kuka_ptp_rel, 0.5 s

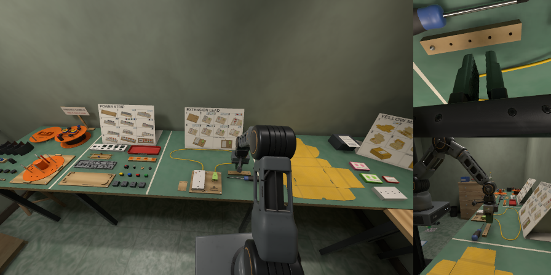R joints 7 41 99 0 41 -1, 534 -59 64, 0 0 -100, 11 99 0, 13. Torso joints 508. Base. Camera 24 162 745, 75 -4 -66, -6 -100 0

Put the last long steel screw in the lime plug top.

PTP_REL {A1 7.49, A2 3.34, A3 -3.26, A4 0.41, A5 -0.03, A6 -7.82}
